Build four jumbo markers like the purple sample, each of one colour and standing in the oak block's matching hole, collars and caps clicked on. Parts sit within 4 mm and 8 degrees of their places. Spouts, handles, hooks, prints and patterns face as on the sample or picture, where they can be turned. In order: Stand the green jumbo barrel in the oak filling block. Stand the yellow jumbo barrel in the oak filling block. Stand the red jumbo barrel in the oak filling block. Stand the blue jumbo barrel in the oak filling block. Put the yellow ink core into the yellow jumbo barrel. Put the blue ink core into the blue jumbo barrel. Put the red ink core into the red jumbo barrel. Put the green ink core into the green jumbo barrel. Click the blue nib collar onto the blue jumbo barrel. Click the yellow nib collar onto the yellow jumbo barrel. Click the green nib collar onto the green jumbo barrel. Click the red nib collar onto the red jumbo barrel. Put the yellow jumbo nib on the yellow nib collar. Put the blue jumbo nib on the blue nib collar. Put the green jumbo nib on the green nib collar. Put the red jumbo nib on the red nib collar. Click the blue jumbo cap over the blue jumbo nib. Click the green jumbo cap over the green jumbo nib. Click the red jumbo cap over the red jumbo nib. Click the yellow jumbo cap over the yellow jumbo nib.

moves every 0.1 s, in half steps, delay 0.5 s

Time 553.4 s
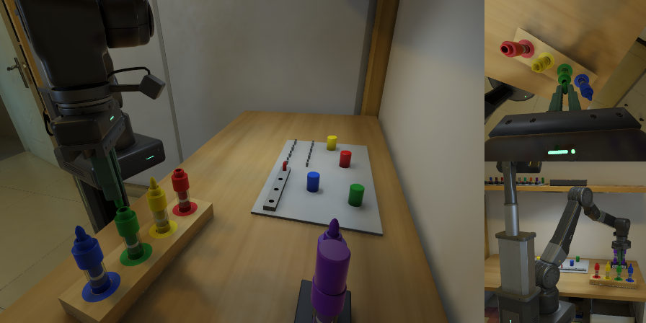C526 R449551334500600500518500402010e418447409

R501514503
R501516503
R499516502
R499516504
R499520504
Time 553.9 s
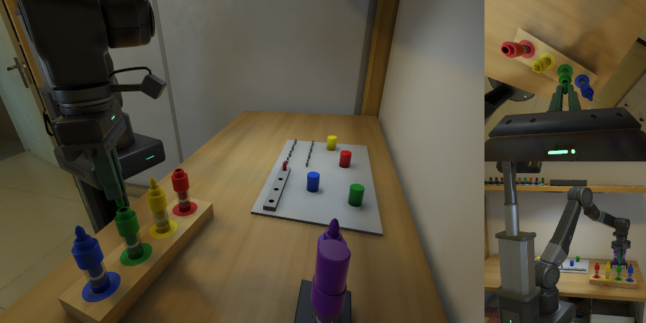C526 R449552335500600500518500402010e418447409

R499522504
R499522502
R499520502
hold
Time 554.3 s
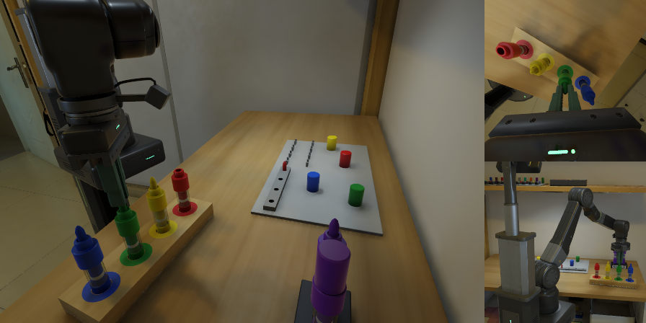C526 R450555335499600500518500402010e420448408

R499512504500500500500
hold
hold
R499504504
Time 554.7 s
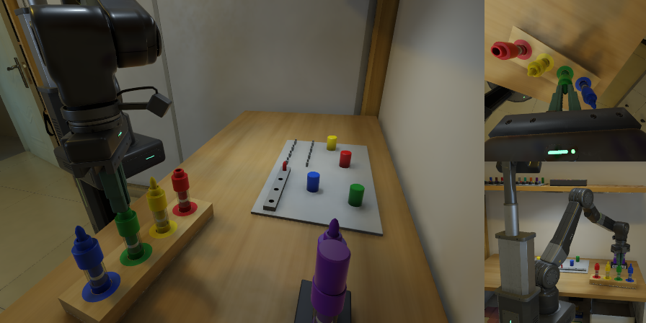C526 R450558335499600500518500402010e420449407

R499498502500500500513
R499498502
hold
hold
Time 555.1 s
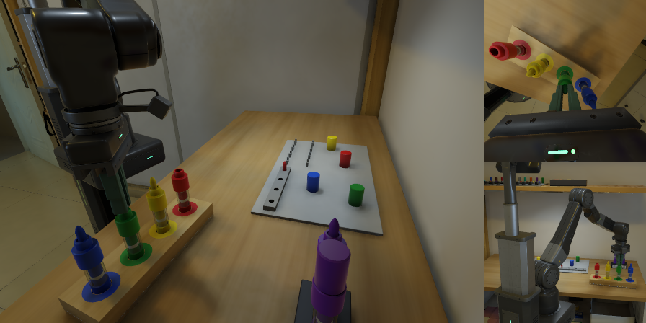C526 R450558335500600499518500402010e420449407

hold
hold
hold
R499478502
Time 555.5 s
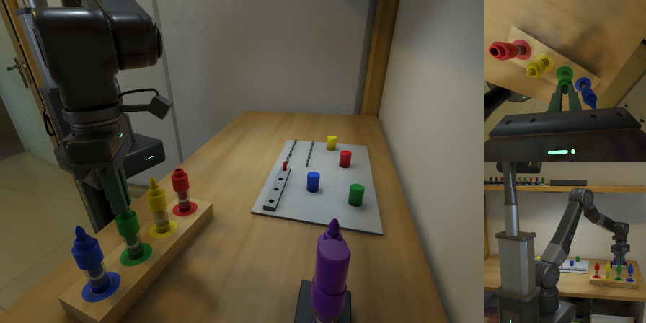C526 R450558335499600500518500402021e420449407

R500458504500500500504
R512446515
R527448531
R549462552
R565478571
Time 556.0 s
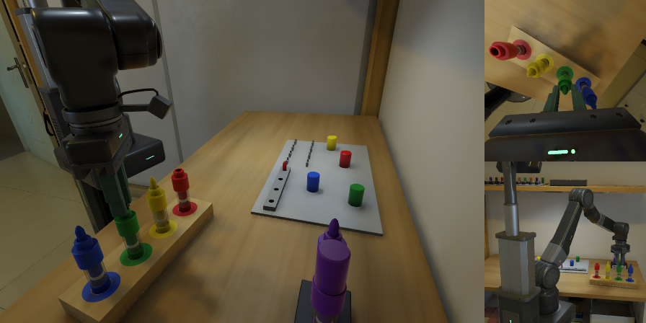C526 R450558335499600500518500402023e420449407

R573494580
R575502581
R575510581
R573514580
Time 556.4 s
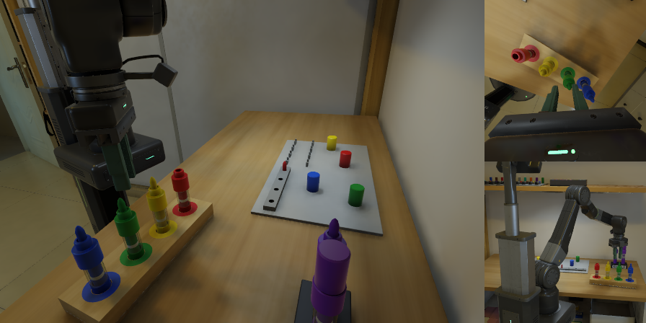C526 R454547339500600499518500402027e419446412

R573518580
R573520580
R573522578
R572524578503500499500
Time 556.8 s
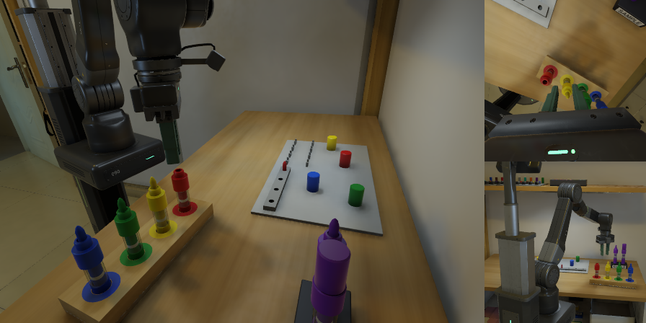C526 R470546355499600499518500402027e423443422

R572526578
R572528578
R570530577
R568532576501500498500
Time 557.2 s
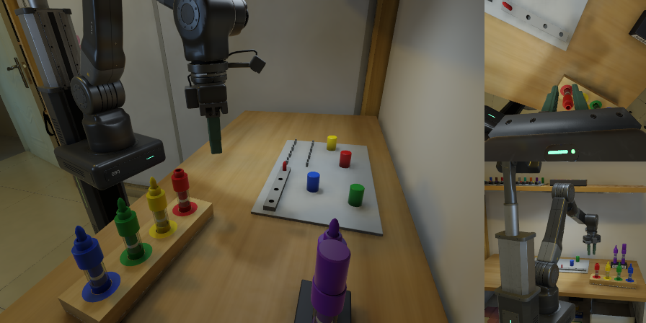C526 R486551373499600499518499402027e430443429

R569536574
R569538572
R564542570
R557544564
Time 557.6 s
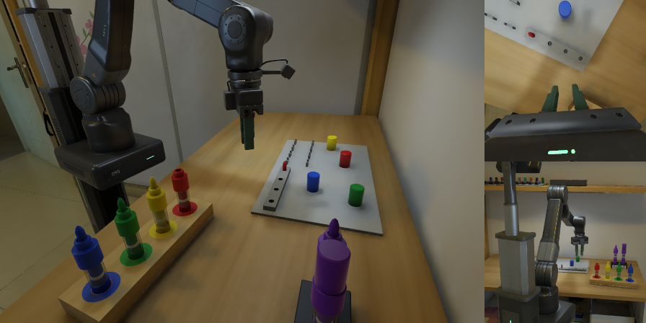C526 R502557389499600500518500402027e439446435

R539540544
R523532525
R507522509
R501514503
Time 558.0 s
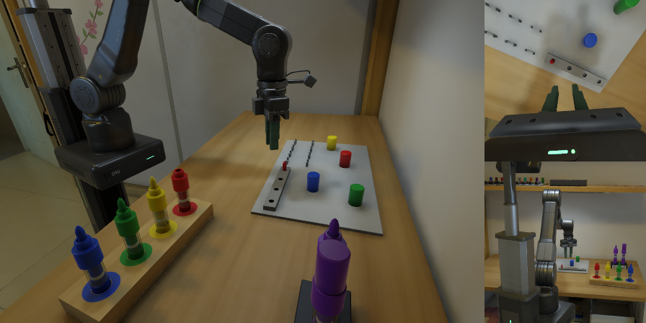C526 R517565405499600500518500402027e449452441

R498508499
R498504499
R498502499
R498502499
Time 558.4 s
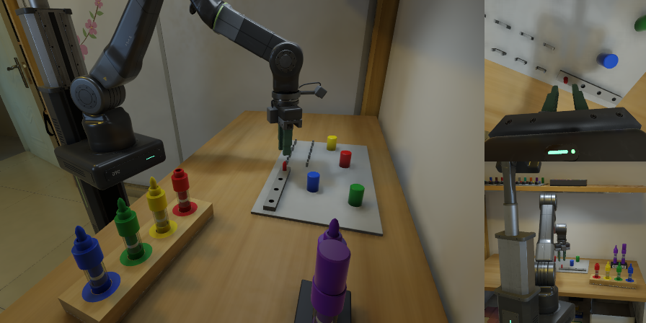C526 R525573414500600500518500402027e457458445

hold
R496498500
hold
hold
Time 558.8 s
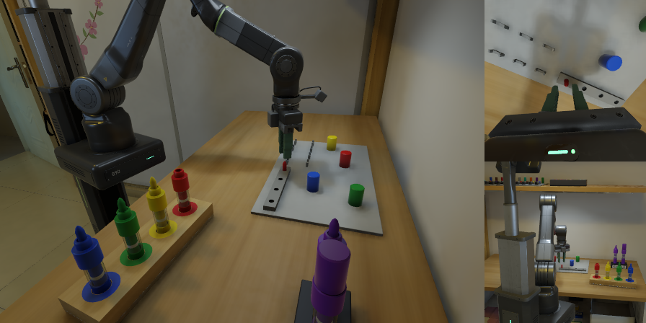C526 R525575414500600500518500402027e459460445

hold
hold
hold
R497500497
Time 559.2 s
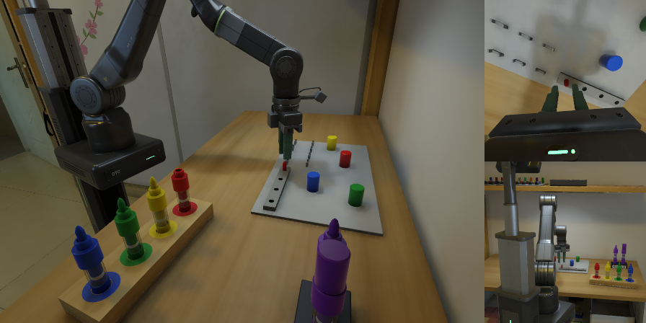C526 R525576414500600500518500402027e459460445

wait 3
R498508499
R499518497
R499528497
R498530499
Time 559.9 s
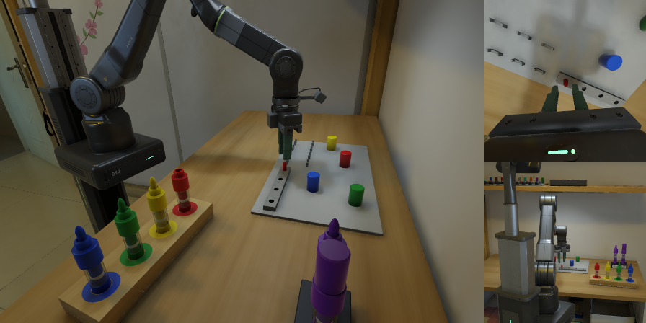C526 R525576413500600500518500402027e459460444

R498526499
R498516499
R498508499
hold
hold
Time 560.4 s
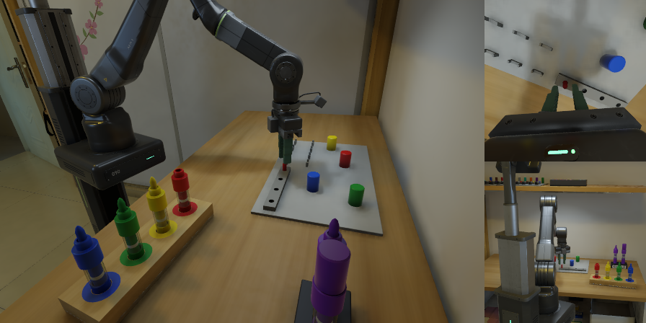C526 R525579413500600500518500402027e460462444

R497498501498500499481
hold
hold
hold
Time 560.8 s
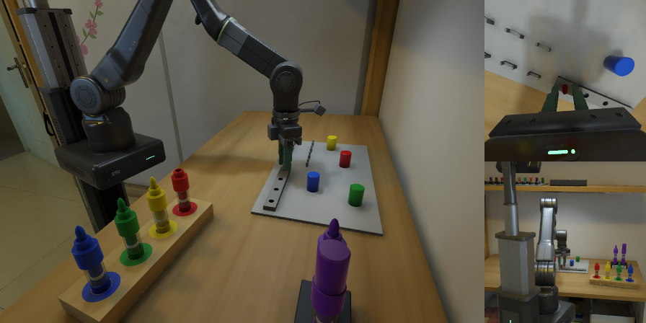C526 R525584413500600500518500402027e462464443

hold
hold
hold
R498498499500500500497
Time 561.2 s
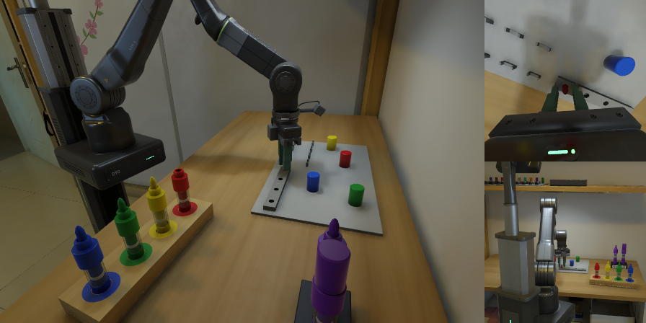C526 R525584413500600500518500402027e462464444

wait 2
R498482499
R496464499
R486448491
R473442481
R455440466
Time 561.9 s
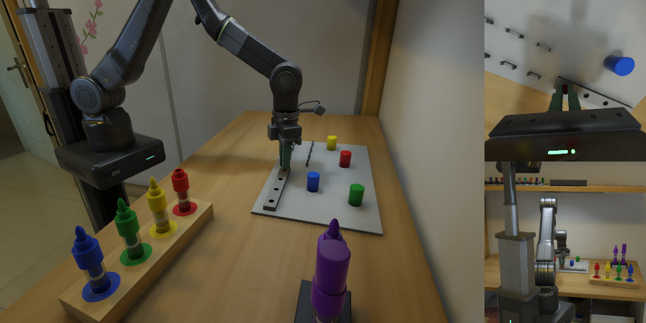C526 R525584413500600500518500402010e462464444

R440442454
R430446447
R426450445
R425454443502500501500
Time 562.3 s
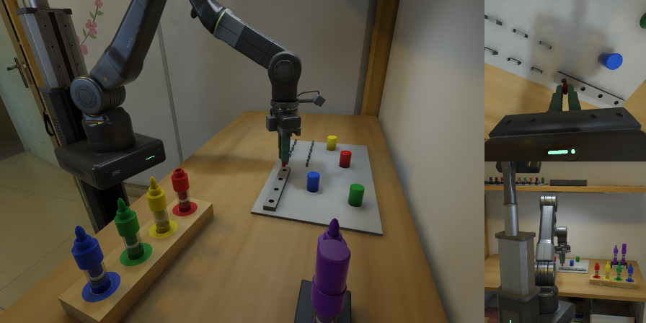C526 R523576412500600499518500402010e459460444

R425458443
R425460443500500500500
R425462443
R421464441
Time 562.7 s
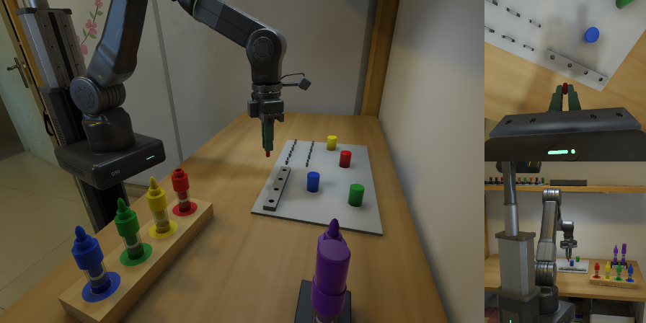C526 R510564402500600500518500402010e448451441

R421466441
R421470441
R421474441
R425482444
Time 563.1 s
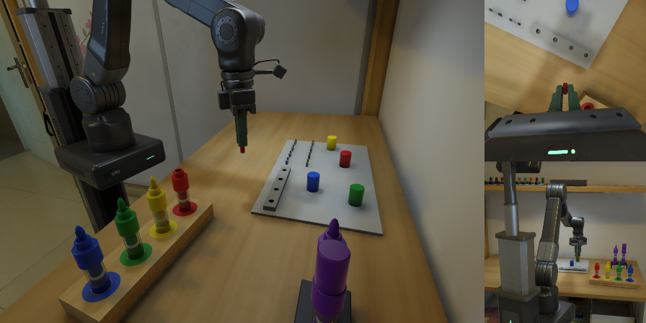C526 R495555389501600500519500402010e436444437

R431490449
R450504462
R470514478
R486516493
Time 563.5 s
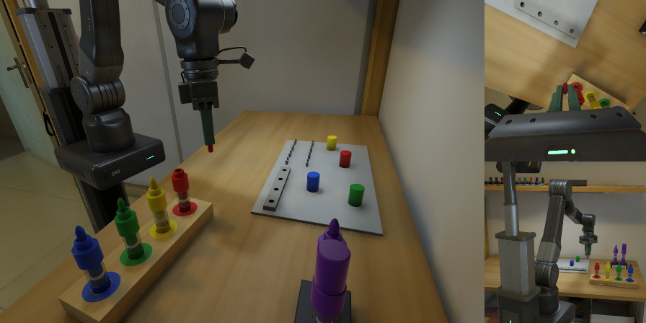C526 R478549376501600500519500402010e425440433

R496512499
R499508502
R499506502
hold
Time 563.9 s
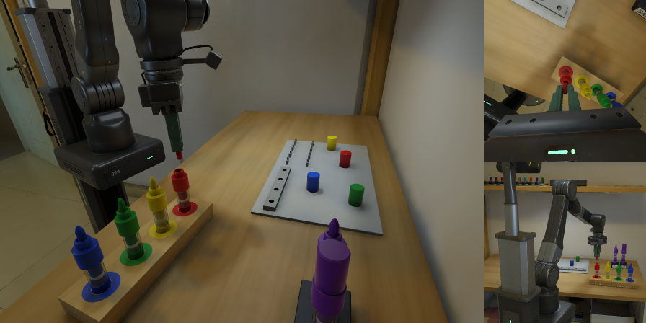C526 R465548366501600501519500402010e419438429

R499502502
hold
hold
hold
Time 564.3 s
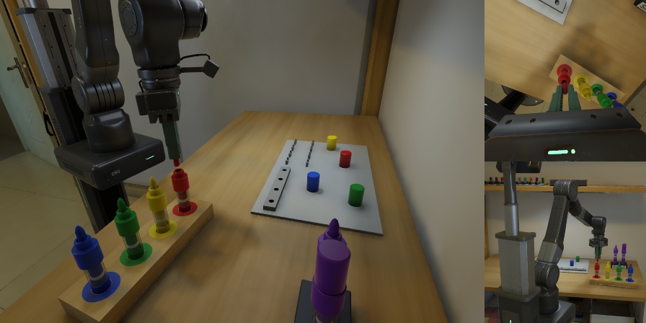C526 R465551366500600500519500402010e420439428

hold
hold
R499498504
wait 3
R499504504
R499512504
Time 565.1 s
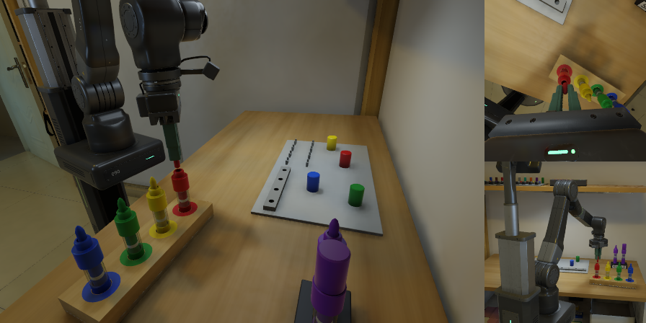C526 R465551366500600500519500402010e420439428

R499516504
R499516502
R499516502
R497518501
R497518501
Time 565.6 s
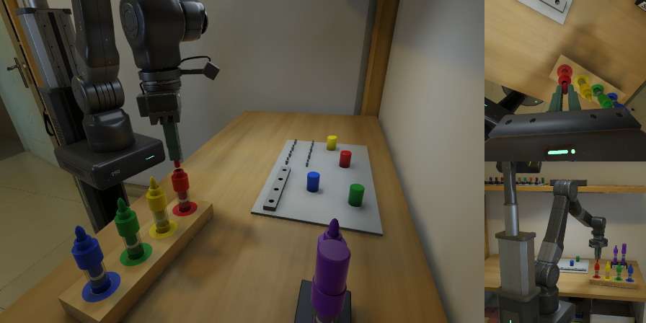C526 R465552366500600500518500402010e420439428

R499520502
R499520504
R499520504
hold
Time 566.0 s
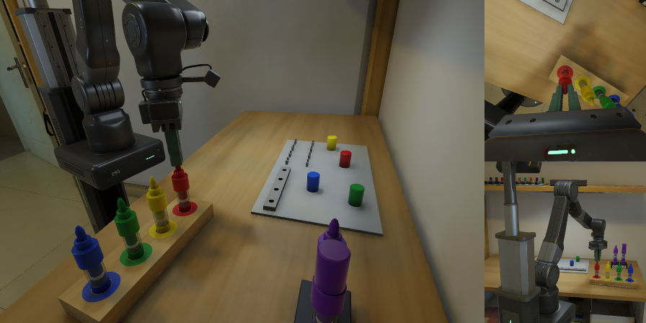C526 R465555366500600500519500402010e422440427

hold
R497506501
R497498501501500503513
R499498502
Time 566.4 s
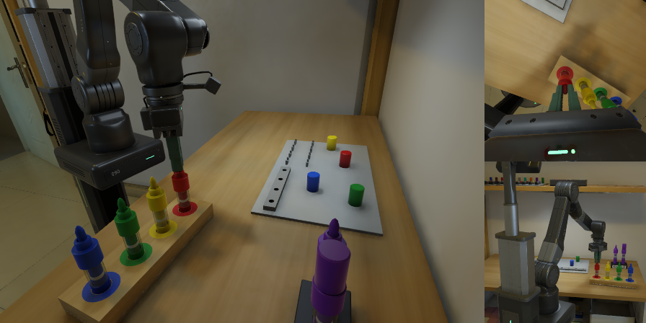C526 R465558366500600500519500402010e423441425

R499498502500500500500
hold
hold
hold
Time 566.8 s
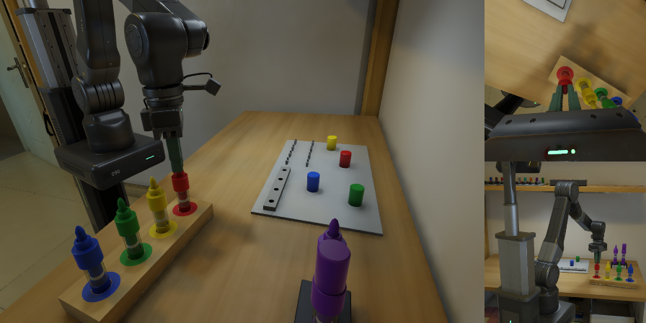C526 R464558366500600500519500402010e423441425

hold
hold
R499480502
R501464503500500500524
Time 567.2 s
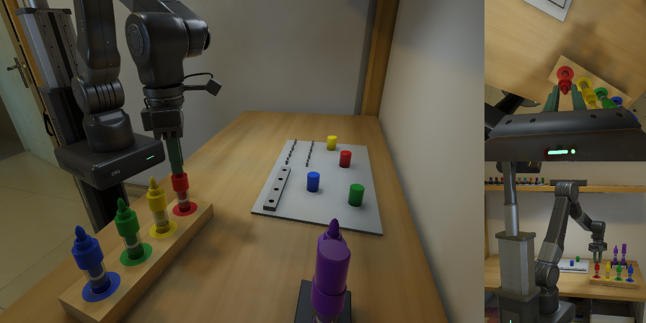C526 R465558366500600500519500402023e423441425

R511458506
R526464510
R554478520
R579492529
R595504533
